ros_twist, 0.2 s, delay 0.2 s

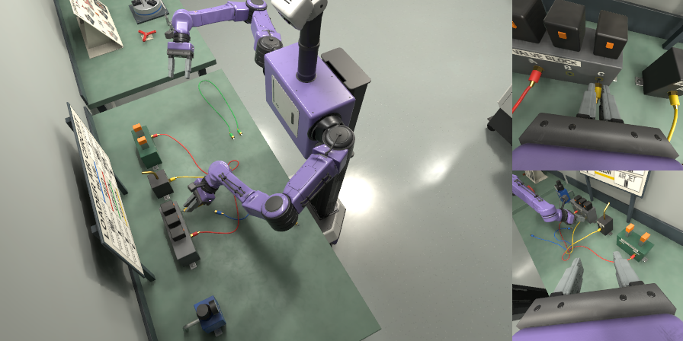R 412 -360 1169, 45 67 -59, 83 -56 -1, 56. L 582 66 916, 75 0 -67, 0 -100 0, 13. Base. Camera 545 753 2155, -18 -49 -85, -90 43 -5

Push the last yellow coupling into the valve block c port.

right_twist: {linear: {x: 0.000, y: 0.000, z: 0.000}, angular: {x: 0.00, y: 0.00, z: 0.00}}
right_gripper: {position: 0.056}
left_twist: {linear: {x: 0.037, y: 0.000, z: 0.001}, angular: {x: 0.00, y: 0.00, z: 0.00}}
left_gripper: {position: 0.000}
cmd_vel: {linear: {x: -0.002, y: 0.000}, angular: {z: 0.00}}
